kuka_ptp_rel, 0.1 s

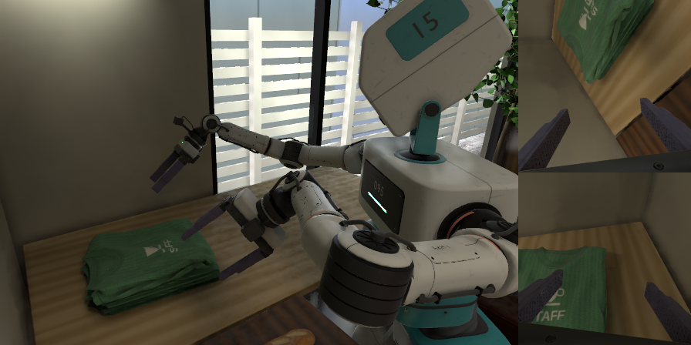R joints 68 51 -39 67 -104 68 -6, 703 -406 216, 70 26 -67, 24 -96 -13, 128. L joints 106 27 -96 121 52 -77 -2, 521 17 218, 74 -19 -64, -62 15 -77, 110. Torso joints 312. Base. Camera 469 679 658, -8 -93 -36, -100 9 0

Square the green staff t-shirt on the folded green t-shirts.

END
